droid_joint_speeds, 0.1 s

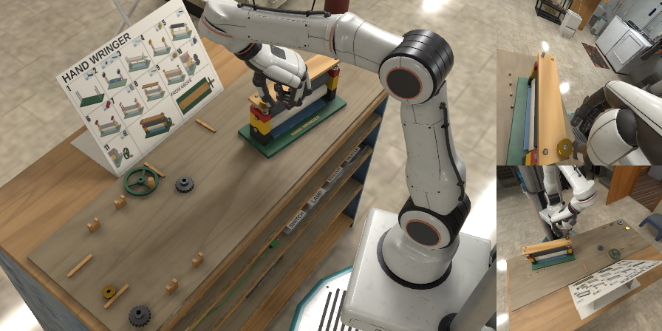R joints 15 14 92 -68 128 95, 463 -210 192, 1 1 -100, -90 -43 -1, 22, tips 13 48 173, 33 92 178, 9 91 178, -14 57 93, -30 55 84. Torso joints 410. Camera 212 754 1172, 20 -59 -78, -94 -33 1

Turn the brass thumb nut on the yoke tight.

[-0.15, -0.30, 0.39, 0.03, -0.68, -0.29, 0.78, 0.002, -0.065, 0.019, 0.009, 0.038, 0.010, 0.000, 0.035, 0.014, 0.000, 0.000, 0.021, -0.002, -0.004, 0.029, 0.001]
